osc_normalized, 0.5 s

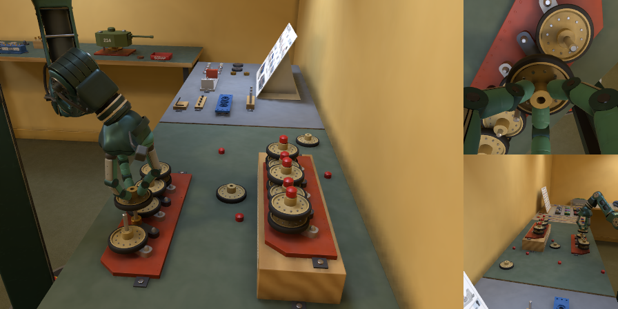R 119 -370 109, 0 0 -100, -86 51 0, 16, tips 0 -16 152, 14 8 152, -14 8 153. Base. Camera -33 -985 500, 47 76 -46, 86 -52 2

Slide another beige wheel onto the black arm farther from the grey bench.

[0.001, 0.005, -0.105, 0.000, 0.000, 0.000, 0.99, 0.000, 0.000, 0.000, 0.000, 0.000, 0.000, 0.000, 0.000, 0.000, 0.000, 0.000, 0.000]
